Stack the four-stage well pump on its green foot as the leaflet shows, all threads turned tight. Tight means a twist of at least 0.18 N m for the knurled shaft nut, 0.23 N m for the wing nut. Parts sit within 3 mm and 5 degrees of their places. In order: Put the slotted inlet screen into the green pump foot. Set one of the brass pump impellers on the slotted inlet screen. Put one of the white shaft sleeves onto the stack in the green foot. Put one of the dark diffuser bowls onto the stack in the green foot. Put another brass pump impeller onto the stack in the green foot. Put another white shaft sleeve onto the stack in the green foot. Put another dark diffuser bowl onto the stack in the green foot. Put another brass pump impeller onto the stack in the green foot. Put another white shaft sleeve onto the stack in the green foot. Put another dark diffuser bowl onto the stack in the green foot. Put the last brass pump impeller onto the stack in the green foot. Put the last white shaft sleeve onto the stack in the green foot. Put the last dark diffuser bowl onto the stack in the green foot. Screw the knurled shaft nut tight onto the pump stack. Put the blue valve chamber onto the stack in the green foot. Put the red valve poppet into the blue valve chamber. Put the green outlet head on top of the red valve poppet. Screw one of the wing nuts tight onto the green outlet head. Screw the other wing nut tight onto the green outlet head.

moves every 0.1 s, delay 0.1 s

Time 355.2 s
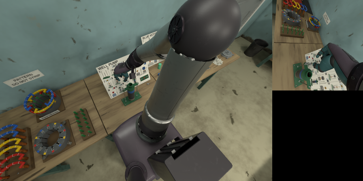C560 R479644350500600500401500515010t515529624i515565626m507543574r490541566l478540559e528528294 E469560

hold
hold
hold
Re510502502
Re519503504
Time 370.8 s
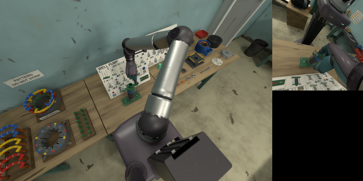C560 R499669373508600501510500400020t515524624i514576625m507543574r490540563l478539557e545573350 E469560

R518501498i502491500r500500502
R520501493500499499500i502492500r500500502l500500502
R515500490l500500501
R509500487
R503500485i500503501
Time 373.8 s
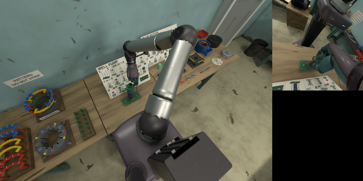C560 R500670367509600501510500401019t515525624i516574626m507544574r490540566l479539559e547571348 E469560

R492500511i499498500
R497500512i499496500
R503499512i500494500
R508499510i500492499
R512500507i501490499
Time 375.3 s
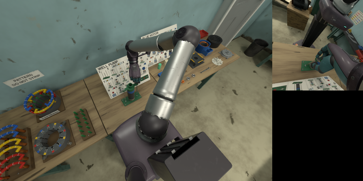C560 R504670367509600501510500401014t515525624i516564624m507544574r490540566l479539559e550571347 E469560

R484500499i499508501
R485500503i498505501
R488500508i498502500
R492500511i498498500
R497500512i499496499
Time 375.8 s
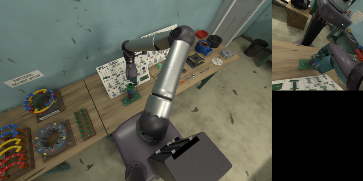C560 R499670369509600501510500401020t515524624i514576626m507544574r490540566l479539559e546573349 E469560

R502499511i500494499
R508499510i501492499
R512499507i501491499
R515500503i502490499
R517500499
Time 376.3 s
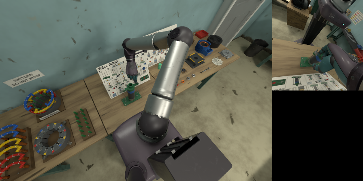C560 R500670373508600501510500400019t515524624i514573626m507544574r490540566l479539559e546574350 E469560

R515500497i501494499
R509498498
R501494499i501500500
R496489500i500503500
R495489500i500504501
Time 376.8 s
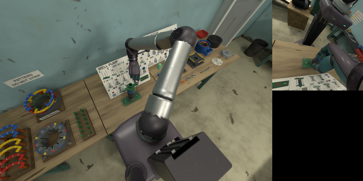C560 R504669373509600501510500400014t515524624i516565624m507544574r490540566l479539559e548573348 E469560

Ri499504501
hold
hold
R500499490500500503500t500504501i500495500
R501498480499500505500e515496491
R502498473499500507500t499504500i500494500e520494487
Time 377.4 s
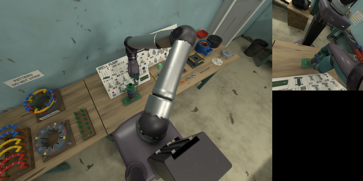C560 R503667373508600501510500401016t515525624i515568626m507544574r490540566l479539559e547572348 E469560

R501498474499500507500t500504499i501496499e518495488
R500500483t501514496i502486496m500500498r500500498l500500498e511497492
R500501492t500504499i500495499m499500500r500500499l501500500e505500498
R500505498t501510497i502490497m500500498r500501498l500500498
R500508499t499494502i499508502m500500501r500500501l500500501
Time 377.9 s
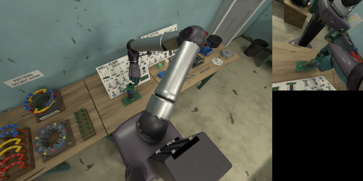C560 R502666365500600500510500401000t516536623i516556623m507544573r490540565l479539559e553570344 E469560

R500509499500502500500m500500501
R500508499500505500500
R500505499500513500500
R501502499501523500500
R501500499501541500500
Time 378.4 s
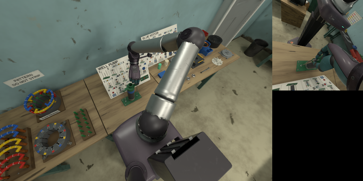C560 R502670364500600499506499400006t515532624i516562625m506544574r490540566l479539559e554572345 E469560

R501499498501556500500
R500499499500567500500
R500499499500570501500
R500499499500571501500t501501500
R500499499500571501500
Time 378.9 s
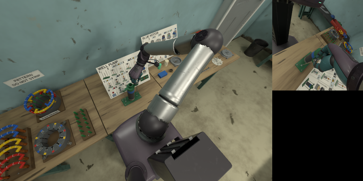C560 R502671364501600500430501429007t514530624i516562625m506544574r490540566l479539559e565566333 E469560

R500499499500572501500t502501500
R500499499501572500500t502502500i499500500
R500499499501572500500
R500500498501571500500t502502500
R500500499501571500500
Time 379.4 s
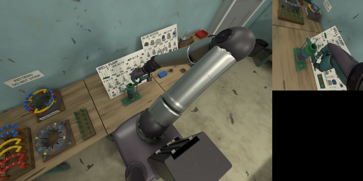C560 R502670365500600499402501519008t514530625i515562625m506544574r490540566l479539559e568554316 E469560

R500500499501572500500t503503500
R500500499501572500500t503503499e451480515
R500500499501572499500t503504499i499500501e448487526
R500500498500571499500t504504499
R500500498500571499500t504505499e452505538
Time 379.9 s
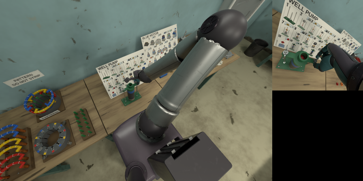C560 R502670365498600500483500598009t513529625i515562625m506544574r490540566l479539559e552544317 E469560

R500500499500571499500t505505499
R500500498499571498500t505506499e465519540
R499499498499571499500
R499499498499571499500i500500499
R499500499499567499500t506506499
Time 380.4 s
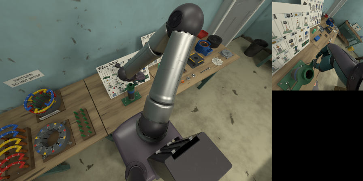C560 R503670365499600501579500561008t513530625i515563626m506544574r490540566l479539559e535548333 E469560

R499500499499561499500t506506499e492522524
R499499499499549500500
R500499500499539500500t506506499i499498499
R500499500499531500500
R500499500500528500500t507506499
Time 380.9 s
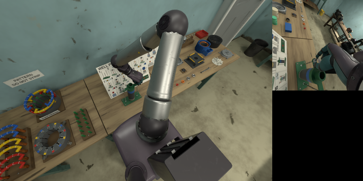C560 R503670364500600500598500480008t514531624i515564626m506544574r490540566l479539559e531556342 E469560

R500499499500527500500t507506498i500497499
R501499499500527500500t507505498i500496499
R501499499500526500500
R501499499500526500500t508505499i500495499
R500499500500526500500t504506499
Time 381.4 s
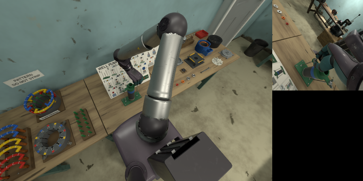C560 R503670364500600500582500442008t514531624i515564625m506544574r490540566l479539559e533559344 E469560

R500499500500525500500t503510498i501491498m500500498r500500498l500500498
R500499500500518501500t504515496i502486496m500500497r500500497l501500497
R500499499t505513497i502487496m500500497
Rt506509498i501490497m500500497r500500497l501501497
R500499498500501500500t506505499i499495498m500500497r500500497
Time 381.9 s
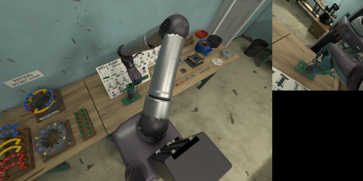C560 R503670365500600500561500421004t509533623i517561625m506544572r490540563l479539557e535561344 E469560

Rt506503500i499497499m500500497l500500498
R499499499500501500500t507502500i499499500m500500497r500501498l500501498
R499499499500506500500t507501500m500500499l500501500
R499499498500512500500i499499500m500500501r499501501l500500501
R499499498500516500500t507501500m500500502l500499502
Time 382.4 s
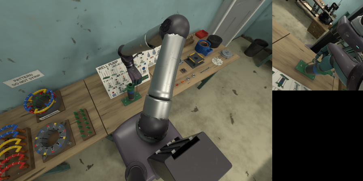C560 R503670365500600500559500419004t509533624i517561625m506544567r490541560l479540554e535561345 E469560

R499499499500516500500t507501501i499500500m500500503r500500503l500499502
R499499499500512501500l500500502
Rt507501501m500500502r500500502
Rl501500501
Rm500500501r500500501l501500501
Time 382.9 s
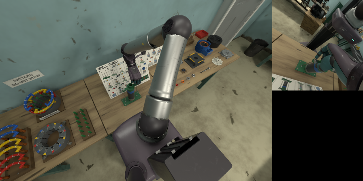C560 R503670365500600500543500410005t507532624i517561626m506544571r490541563l478540557e537561344 E469560

R498500498500501500500t508501500m500500501
Rt508501500
Rm500500501r500500501
Ri499500500l500500501
R499499498500498500500t508500501i499501500m500500501
R499499498500495500500t508499501i499503500m500500501r500499501l500499501
R499499498500492500500t507498501i498504500m500500502r500499501l500499501
R499499498500491500500t508498500
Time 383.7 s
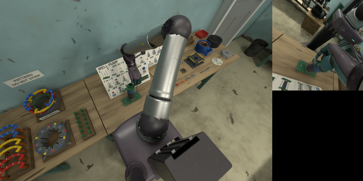C560 R503670365500600500546500411007t508530624i517562625m506544573r490540565l479539559e537561344 E469560

R499499498500491500500t508498500i498504500r500500501
R499499498500492500500t509498500i498504500
R499498498500492500500t509500500i497504500
R499498497500491500500t506502500
R499499497500491500500t501503500i498502500
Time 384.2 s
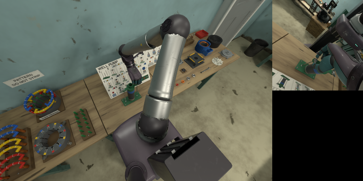C560 R503670365500600500557500418013t518526624i515565625m506544575r490540566l479539559e535561344 E469560

R499499497500491500500t498509498i501494499m500500498r500500499l500501499
R500497498500489500500t498516496i502488497m500500497r500500497l501500498
R500494498500487500500t498519494i502485495m500500497l501500497
R500489497499483500500t498515496i501490497m500500497r500500497l501501497
R500484496499481500500t498511497i500497499m500500497r500500497l501500497
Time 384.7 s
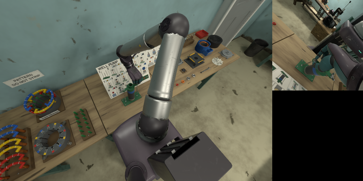C560 R503669365500600501570501428003t518531624i517553622m506544572r490540564l479539557e534560343 E469560

R501480496500479500500t498496501i498513504m500500502r500500502l500500502e500487489
R501475499500481500500m500499504r500501503l500499503
R501469500500487500500
R500464500m500500502r500500502l500500502
R500472499
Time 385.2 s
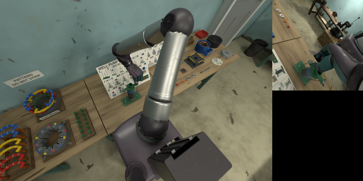C560 R503660365500600500586500448008t515530624i515564625m507543574r490541565l479539558e534553338 E469560

hold
hold
hold
hold
R501485499
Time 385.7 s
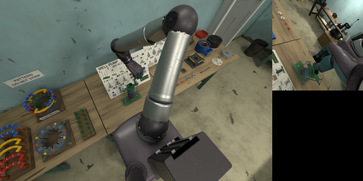C560 R502653365500600500586500450010t515529624i515565625m507544574r491540566l479539559e534550334 E469560

R501472499
R501474499
R500486498
hold
hold
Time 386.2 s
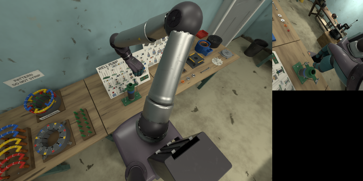C560 R503646365500600500586500450010t515529624i515565625m507544574r491540566l479539559e534546330 E469560

hold
B499501500
B494507500
B484518499
B474529498
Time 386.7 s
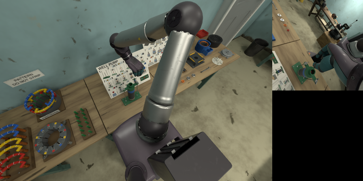C560 R502646364500600500586500450010t515529624i515565625m507544574r491540566l479539559e534546329 E469560

B469535498
B471533499
B479524499
B490511500
hold
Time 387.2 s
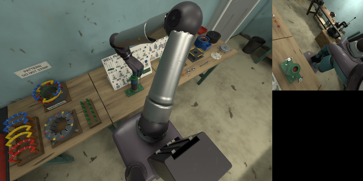C560 R503645365500600500586500450010t515529624i515565625m507544574r491540566l479539559e535546332 E469560

hold
hold
hold
hold
hold
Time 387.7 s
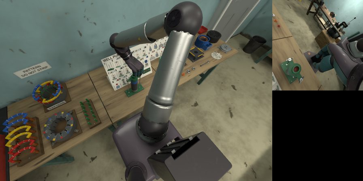C560 R503646364500600500586500450010t515529624i515565625m507544574r491540566l479539559e534546330 E469560

hold
hold
R501504499e500505500
R501511499e500512500
R500519499e500519500
R500520499e500521500
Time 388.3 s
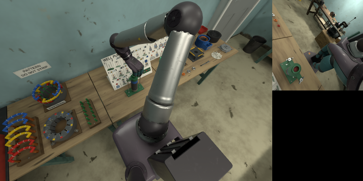C560 R503646364500600500586500450010t515529624i515565625m507544574r491540566l479539559e534546330 E469560

R500515499e500517500
hold
hold
hold
R501483499
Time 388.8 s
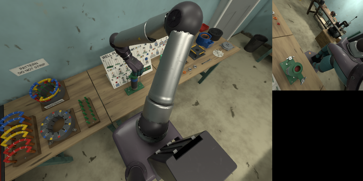C560 R502645364500600500586500450010t515529624i515565625m507544574r491540566l479539559e534546330 E469560

R501465499
R501446499
R500439498
R500440499
R500448499
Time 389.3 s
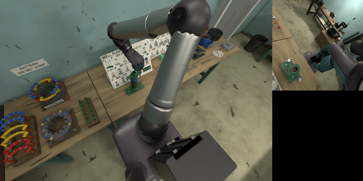C560 R503630364500600500586500450010t515529624i515565625m507544574r491540566l479539559e534540321 E469560

R501466499
hold
hold
hold
hold
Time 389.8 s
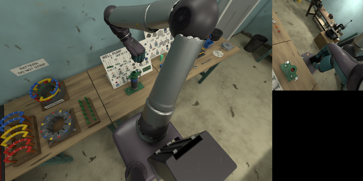C560 R503616364500600500586500450010t515529624i515565625m507544574r491540566l479539559e533536314 E469560

hold
R500500501501499500500
R501500504503498500500
R501501507506496500500
R502502510509494500500
R502502514511492501500
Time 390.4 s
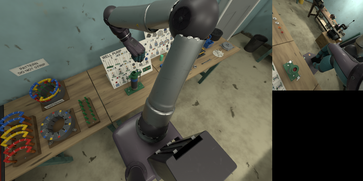C560 R503616367500600504588502452010t515529624i515565625m507544574r491540566l479539559e532536314 E469560

R502501519513489501500
R501499523515486500500
R499497526517483500500
R497494528519480499500e493491479
R494491530520477498500e491490476
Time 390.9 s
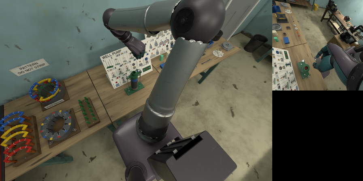C560 R502617377496597525595511472010t515529624i515565625m507544574r491540566l479539559e532533309 E469560

R491488531520474497500e490490474
R487485531520470496500
R481482529520467494500
R475479524520463492500
R468479518518460490500
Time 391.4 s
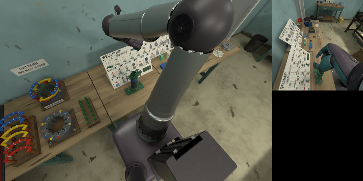C560 R498611391487587547599508513010t515529624i515565625m507544574r491540566l479539559e528530299 E469560

R463481510516457487500
R457486501514455485500
R453492490511453483500
R451501478508452480500
R452509470505451479500
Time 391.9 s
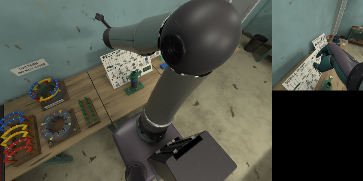C560 R477604395468580550564479574010t515529624i515565625m507544574r491540566l479539559e522527285 E469560

R453509474503450480500
R455504483502450482500
R460500490502450484500
R467499490503450484500
R475498489504450484500e510501520
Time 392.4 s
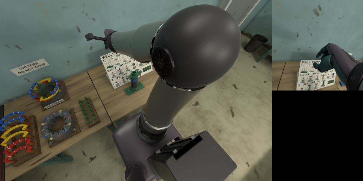C560 R457607385463589528488466593010t515529624i515565625m507544574r491540566l479539559e519526279 E469560

R483495490507451485500e510502522
R493495492508452485500e510503525
R503499493509454485500e510503527
R512503493508456485500e509504527
R519507492507458486500e508505526
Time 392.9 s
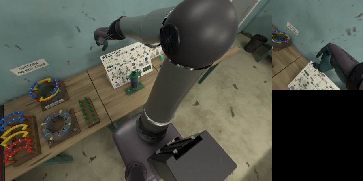C560 R452606381471595514427469561010t515529624i515565625m507544574r491540566l479539559e524527288 E469560

R526509491505461487500e507506525
R530511491504463488500e506506524
R533511491503466488500e505505523
R535511491501468489500e503505521
R535510492500471490500e502506519
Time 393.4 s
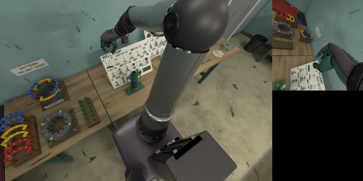C560 R464611376485599508401485500010t515529624i515565625m507544574r491540566l479539559e526529298 E469560

R534509492499474491500e502506518
R532508493498477492500e502505516
R530506494497481493500e501505514
R526505495497484494500e501504512
R522503496498487495500e500504510
